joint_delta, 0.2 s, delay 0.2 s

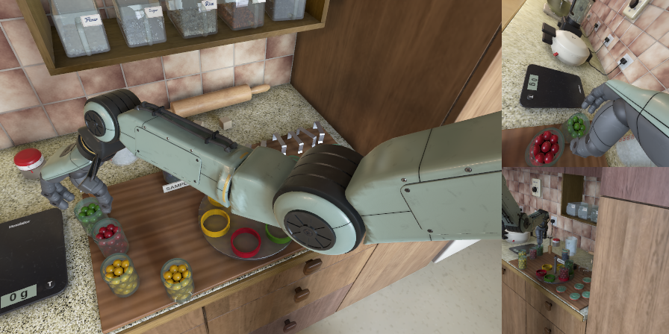R joints -28 39 53 14 -57 -24, 698 402 105, 0 0 -100, 67 74 -1, 69, tips 20 12 148, 31 100 150, 8 100 150, -14 49 79. Torso joints 844. Base. Camera 185 336 654, 58 -38 -73, -51 -86 4

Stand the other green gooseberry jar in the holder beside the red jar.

R500503464506534490464t499514500i500483500m500483500r500500499 B500500500
